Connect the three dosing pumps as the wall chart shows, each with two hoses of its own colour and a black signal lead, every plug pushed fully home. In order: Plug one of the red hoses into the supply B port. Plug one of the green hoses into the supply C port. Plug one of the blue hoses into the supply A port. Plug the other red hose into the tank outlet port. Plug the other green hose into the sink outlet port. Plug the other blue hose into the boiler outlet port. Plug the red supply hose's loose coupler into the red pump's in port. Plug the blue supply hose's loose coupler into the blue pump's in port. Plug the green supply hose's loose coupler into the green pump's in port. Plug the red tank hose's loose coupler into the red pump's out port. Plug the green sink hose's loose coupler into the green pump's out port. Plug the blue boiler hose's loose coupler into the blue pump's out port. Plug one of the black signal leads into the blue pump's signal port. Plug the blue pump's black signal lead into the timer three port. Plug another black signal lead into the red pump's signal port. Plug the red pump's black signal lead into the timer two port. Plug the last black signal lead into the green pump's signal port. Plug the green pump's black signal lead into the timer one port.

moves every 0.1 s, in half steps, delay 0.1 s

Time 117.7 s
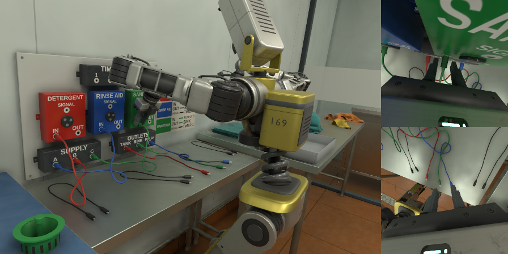C514 R550552566470593479516526595030e636518571 L453571533462587530562500578030e457513447

L524446451497458496500
L520458440494436489500
L516484437492420477500e507482507
L518504436492412467500e502494502
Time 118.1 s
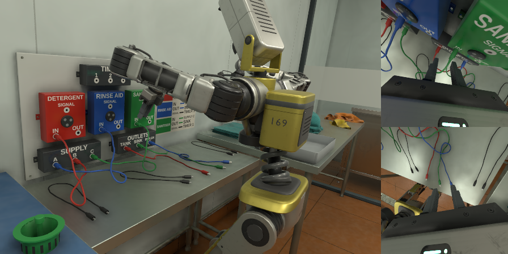C514 R550552566470593479516526595030e636518571 L457563523460591514532499595030e458507446

L526512437498410462500
L539512441504412463500
L550514445508414466500
L559514452512416474500
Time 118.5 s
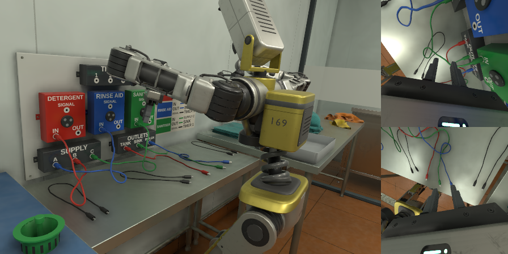C514 R550552566470593479516526595030e636518571 L464565510484599495466499594030e457508444

L568512456511418482500
L575512465505420491500
L581512474498420498500
L586512483488422504500e515476542
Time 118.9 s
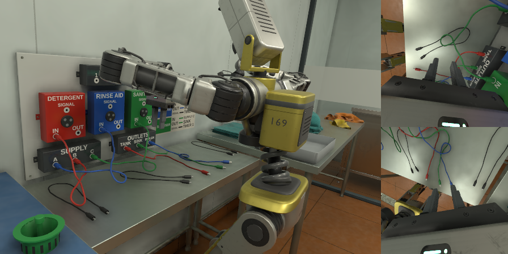C514 R550552566470593479516526595030e636518571 L479568501497600496418500557030e454511436

L590512491481422507500
L591512501473424507500
L591512511468424501500
L591510521465426498500
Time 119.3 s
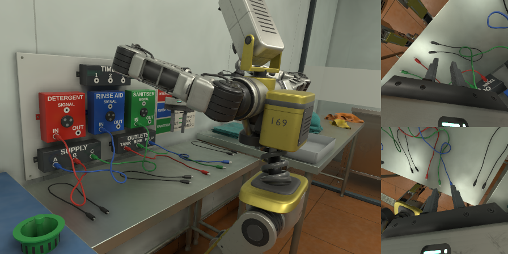C514 R550552566470593479516526595030e636518571 L501571501501597476400501496030e461507454

L590510529466426493500
L586516538472426491500
L581524545478428488500
L571544549486434490500
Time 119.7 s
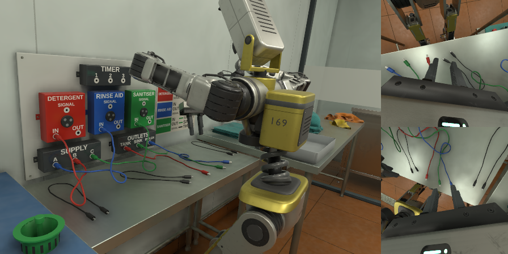C514 R550552566470593479516526595030e636518571 L520574508525589462417500444030e469512469

L559572547493444493500
L540598534497460496500
L517618517
L503612506502496500500
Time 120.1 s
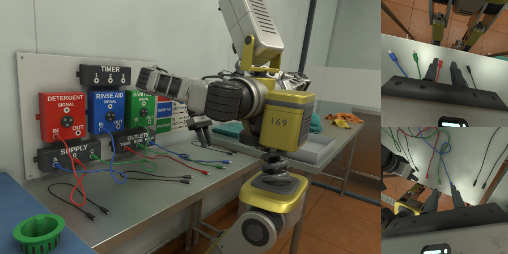C514 R550552566470593479516526595030e636518571 L529591515539586467437499423030e472521473

L500582500
L498550500
L498524500
L498510500
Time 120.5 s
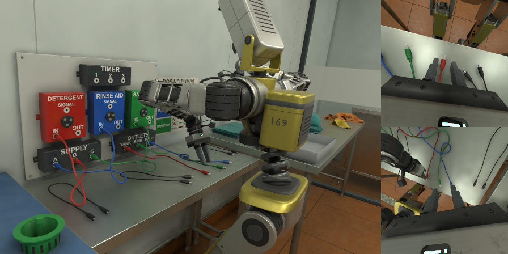C514 R550552566470593479516526595030e636518571 L529607516539586468437500422030e474532475

hold
hold
hold
L498524498500502500500
L497546496500504500500
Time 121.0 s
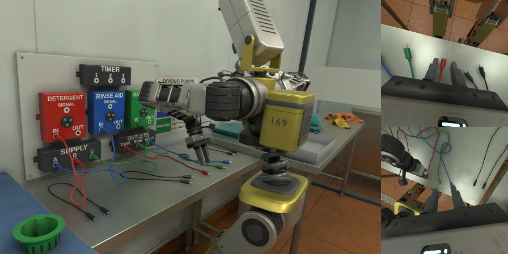C514 R550552566470593479516526595030e636518571 L529607516539587468437500422030e474534475

L499548496500504500500
L498536498
L498522500
L500510500502502500470
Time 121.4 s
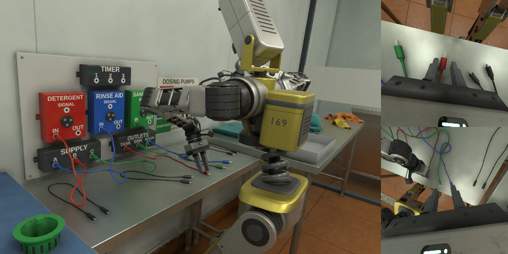C514 R550552566470593479516526595030e636518571 L528617515538586467435500424030e476539476

hold
L500500500500500500500
hold
L500498500
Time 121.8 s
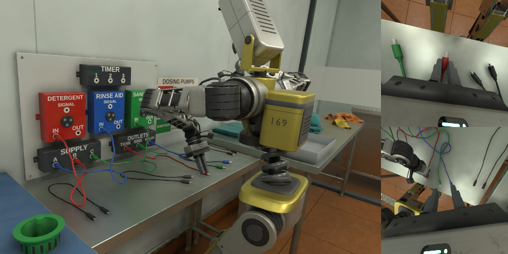C514 R550552566470593479516526595030e636518571 L528617515538587467435500424014e476539476

L500480500
L500458500
L500430500
L498404498
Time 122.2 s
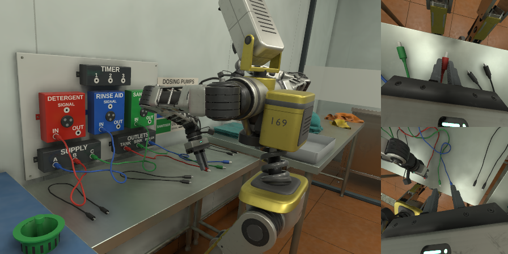C514 R550552566470593479516526595030e636518571 L528611515538587468435500424014e475536476

L487388494500504500500
L469386485500510500500
L440408471500518500500
L414436458500526502500
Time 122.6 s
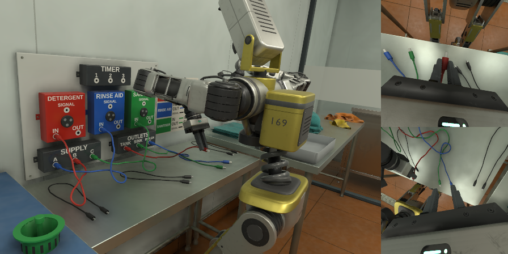C514 R550552566470593479516526595030e636518571 L521586512535587466430500429014e468520469

L398458450503532504500e467462447
L392472447505534505500
L390478448507536505500
L390480448509538507500
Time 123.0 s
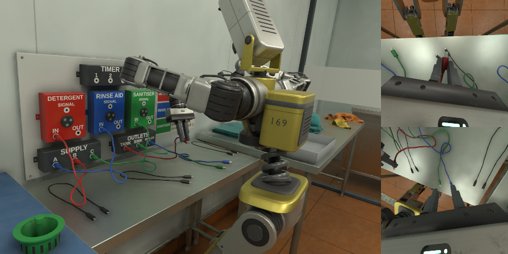C514 R550552566470593479516526595030e636518571 L499578501524590462414501449014e461513456

L396480451513544508500
L401482454520550509500
L408484459526558508500
L414484462529566505500
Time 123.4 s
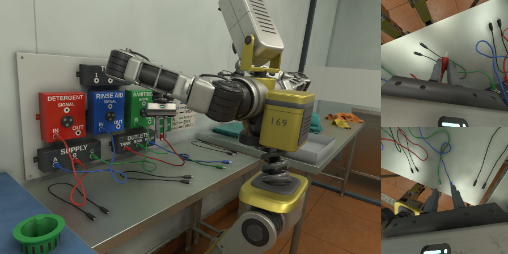C514 R550552566470593479516526595030e636518571 L479575492508595468403501478014e456510443

L419486463531570501500
L421486463530572497500e494506392
L421486465525572494500e501506400
L421488465517572493500e504514418
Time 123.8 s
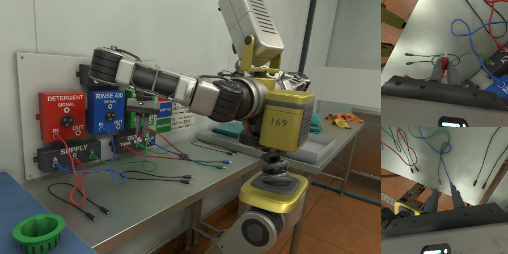C514 R550552566470593479516526595030e636518571 L459571483497600492407500536014e454510416

L424490468508574497500
L427494474500576502500
L430496481493580509500
L433502487489582516500
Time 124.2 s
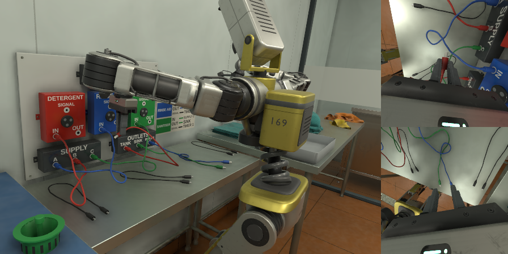C514 R550552566470593479516526595030e636518571 L445570477495600497435499576014e454513408

L438506494486584527500
L441508502490586536500e503498491
L442510506495588541500e507500470
L444510505500588538500
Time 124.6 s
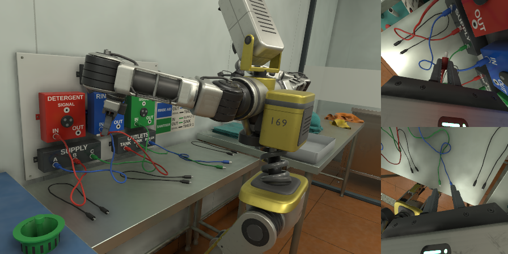C514 R550552566470593479516526595030e636518571 L431571477471596499493499600014e454513406

L446508505505584532500
L450508504508578523500
L462508504506560513500
L474504502503540506500
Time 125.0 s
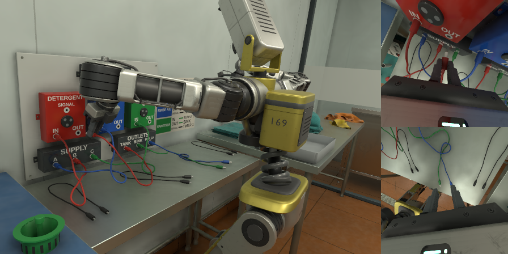C514 R550552566470593479516526595030e636518571 L420573478458587525551500586014e457517395

L486502502500522502500
L496502501500510500500
L500500500
hold
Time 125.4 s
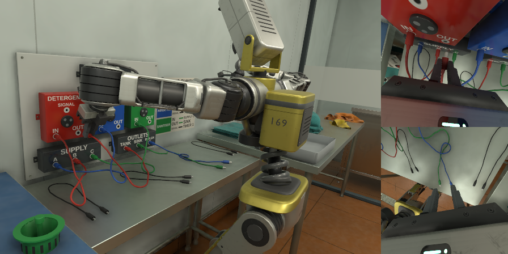C514 R550552566470593479516526595030e636518571 L418574478461587532563500578014e459519392

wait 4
L500500500500502500500
hold
L498500500
L486502502
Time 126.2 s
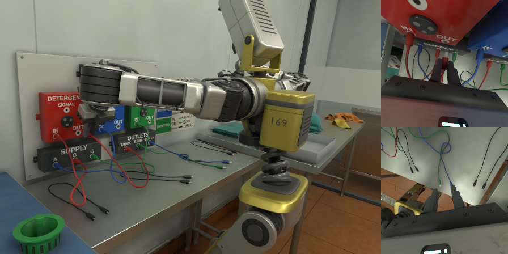C514 R550552566470593479516526595030e636518571 L417574478461587532564500577014e459519392

L472504505
L473504509
L480500514
L484498515
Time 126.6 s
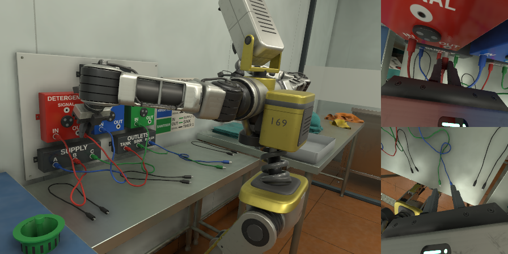C514 R550552566470593479516526595030e636518571 L413574480462587532564500577014e457519395

L484500513
L482500515
L477498520
L477498520e493494521
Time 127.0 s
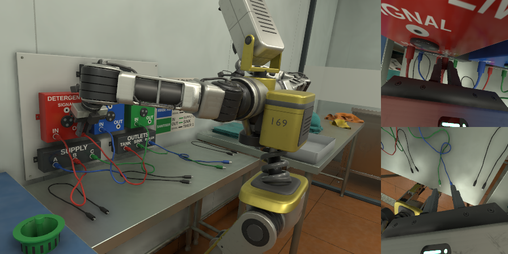C514 R550552565470593479516526595030e636518571 L410574482462587531563500577014e456519397

L477498518e495494517
L491498510e499498504
R498502502 L498500502e503502491
L502500502e503502491
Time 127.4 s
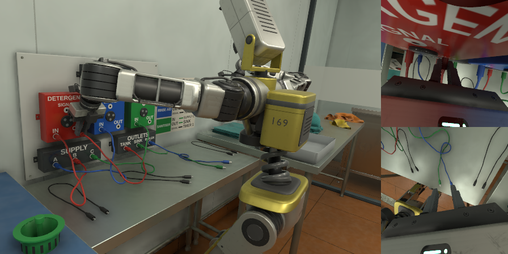C514 R550552565470593479516526595030e636518571 L409574483463588531563500577014e456518400

L502500500e501500496
hold
R498500500
hold
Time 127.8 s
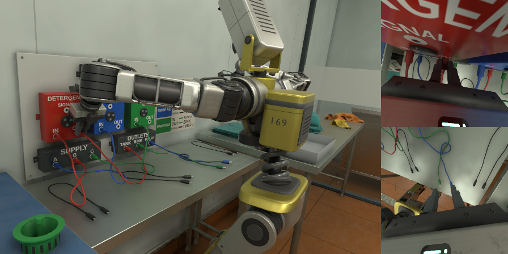C514 R550552566470593479516526595030e636518571 L409574483461587532563500577014e456518399

R500500500
L500498502500502500516
hold
L502500500500500500500
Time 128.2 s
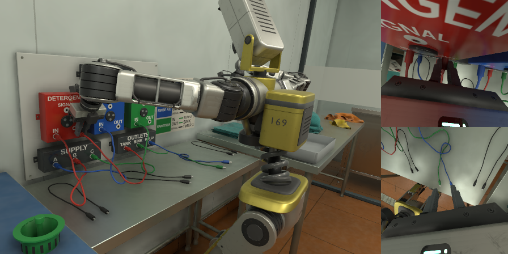C514 R550552566470593479516526595030e636518571 L409574483462587532564500577019e456518399

hold
R500502500500498500500 L500498498
R499508496502486502500 L509482490
R498518490502472502500 L521462478500500498500
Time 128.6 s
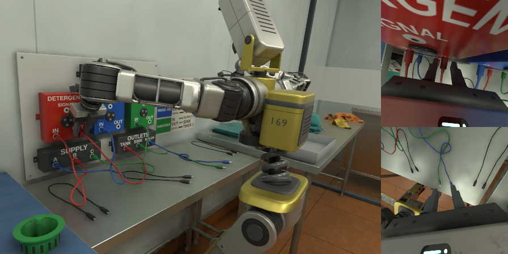C514 R550552566470593479515526595030e636518571 L409574483462587532564500577030e456518398

R499530480505450503500 L537442453501498494500
R498540474505432507500 L551432429502498489500
R497544470506422509500 L555442404503496483500
R499546470506418509500 L552460388504496477500
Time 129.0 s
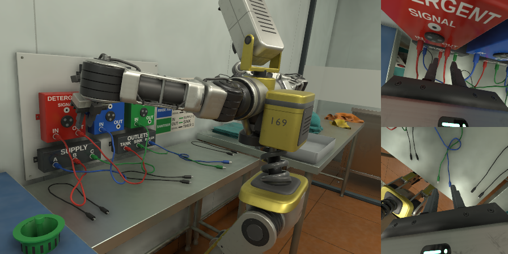C514 R549558562476593473480523595030e633520574 L416563473465588532563497578030e461516388

R497548470504416510500 L549474382506496473500
R497550468502416510500 L549478380505496471500
R497548470500416510500 L549480380507498470500
R499548470497416509500 L546482387508498472500
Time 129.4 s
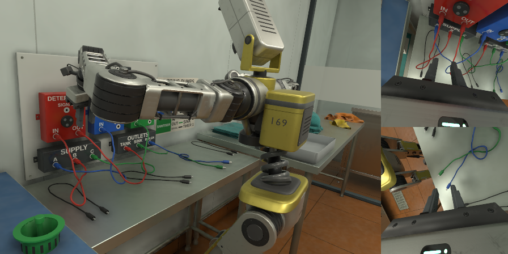C514 R548569555489593464427517566030e626527579 L427556448480591535558483579030e474522369

R497548468495416509500 L537484409505500479500
R497548470495414509500 L526488435504500485500
R497548470493414509500e439550512 L514494465500500490500
R497548470491416508500
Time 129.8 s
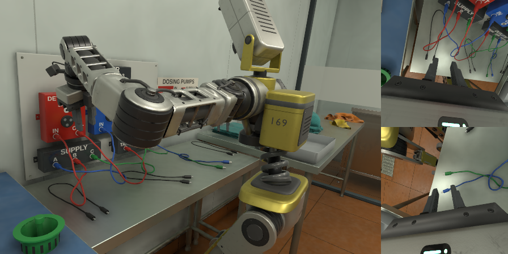C514 R548580548511591460401512500030e611541583 L436552428494592540554469578030e487528359

R497548470491416506500 L500502500500500498500
R497548470490416504500e427544500
R497548470490416502500e425520502
R495548470490416502500e422500505
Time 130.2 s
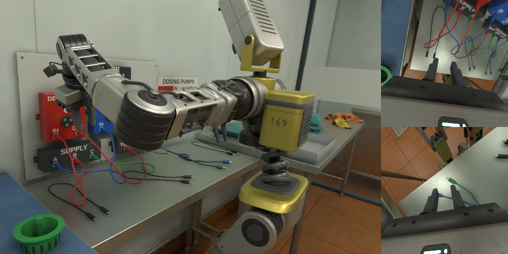C514 R547591541532589467420506440030e595550584 L436552427496592539554469578030e487528359

R497550472492418499500e421494503
R498552474492426499500e422496497
R497548482494446499500e444504493
R498540490496470499500e470512493
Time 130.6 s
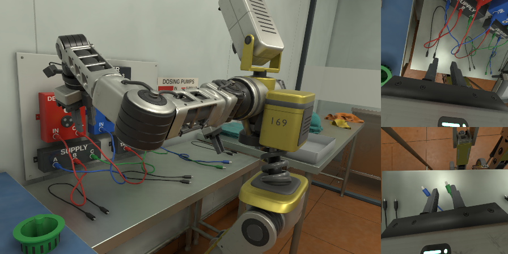C514 R547601536546587482462502408030e582549584 L436552427496592539554469578030e487528359

R501526496498486500500 L500498500
R500512498
R500504498
hold
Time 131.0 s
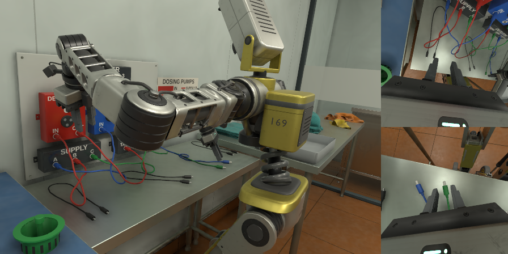C514 R546607534549587488476500403030e578551583 L436552427496592539554469578030e487528359

hold
hold
R502524500
R504548499
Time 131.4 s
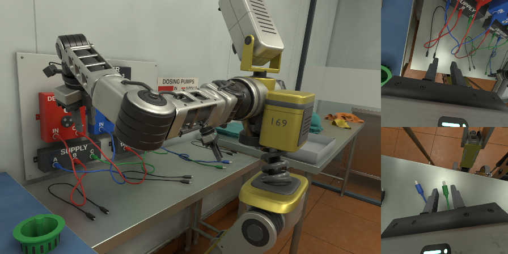C514 R547609534548587488476500403030e578552583 L436552427496592539554469578030e487528359

R504548499
R502536500
R500522500
R500510500500500500470
